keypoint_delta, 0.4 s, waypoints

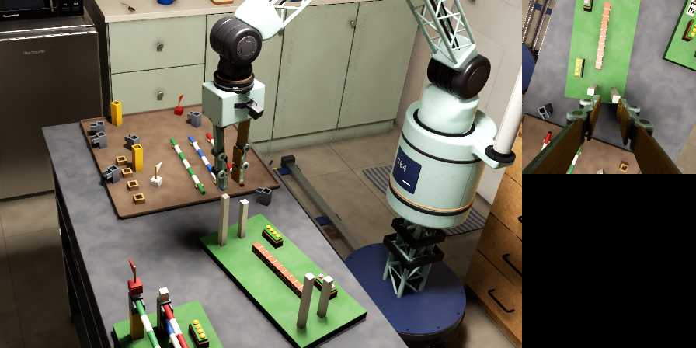R 2 894 1254, 2 100 -4, -79 -1 -61, 32. Base. Camera 1122, 5 58 82, 100 -9 0

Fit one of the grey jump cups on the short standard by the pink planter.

R567564618491500521506500492 B500500500
